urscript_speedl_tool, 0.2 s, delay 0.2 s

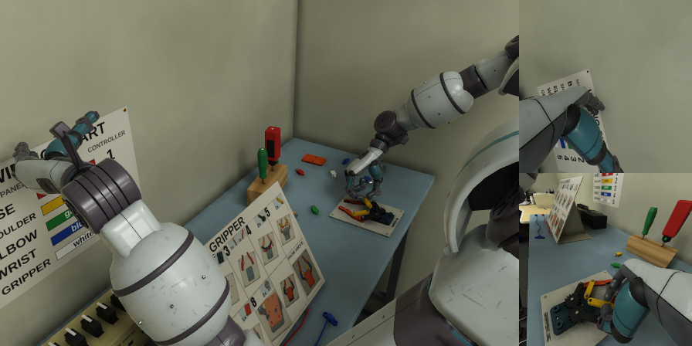R 333 841 1200, 11 91 -40, -99 6 -15, 0, tips 25 42 133, 27 69 136, 9 55 83. L -365 372 734, -14 -9 99, 90 -43 9, 119, tips 21 14 152, 30 -130 154, 6 -130 154. Base. Camera 868, 0 52 85, 100 0 0

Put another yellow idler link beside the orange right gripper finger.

speedl(in_tool([-0.006, 0.002, 0.016, 0.00, 0.00, 0.00]), a=5) # right
rq_move(255) # right
set_thumb([0.000, 0.000, 0.000]) # right
set_index([0.000, 0.000, 0.000]) # right
set_middle([0.000, 0.000, 0.000]) # right
speedl(in_tool([0.000, 0.000, 0.000, 0.00, 0.00, 0.00]), a=5) # left
rq_move(0) # left
set_thumb([0.000, 0.000, 0.000]) # left
set_index([0.000, 0.000, 0.000]) # left
set_middle([0.000, 0.000, 0.000]) # left
set_base([0.000, 0.000, 0.00])
